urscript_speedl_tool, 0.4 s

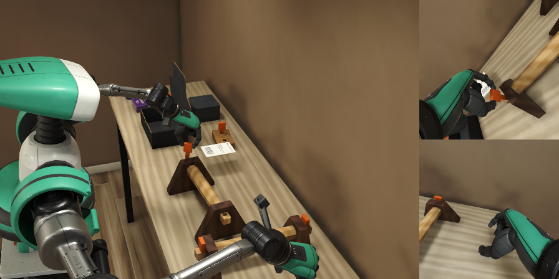R 199 834 819, -3 93 37, 100 0 7, 34, tips 16 13 125, 15 80 125, 6 44 75, -10 40 66, -21 39 60. L -72 846 1412, -7 98 20, -98 -3 -20, 11, tips 14 -28 123, 29 -64 125, 6 -45 62, -10 -43 55, -22 -42 51. Base. Camera 1022, 0 51 86, 100 0 0

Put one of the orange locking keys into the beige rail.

speedl(in_tool([0.000, 0.000, 0.000, 0.00, 0.00, 0.00]), a=5) # right
rq_move(164) # right
set_thumb([0.000, 0.000, 0.000]) # right
set_index([0.000, 0.000, 0.000]) # right
set_middle([0.000, 0.000, 0.000]) # right
set_ring([0.000, 0.000, 0.000]) # right
set_little([0.000, 0.000, 0.000]) # right
speedl(in_tool([0.014, -0.002, 0.053, 0.00, -0.04, 0.00]), a=5) # left
rq_move(255) # left
set_thumb([0.008, -0.001, -0.001]) # left
set_index([0.001, 0.005, -0.005]) # left
set_middle([0.000, 0.000, 0.000]) # left
set_ring([0.000, 0.000, 0.000]) # left
set_little([0.000, 0.000, 0.000]) # left
set_base([0.000, 0.000, 0.000])
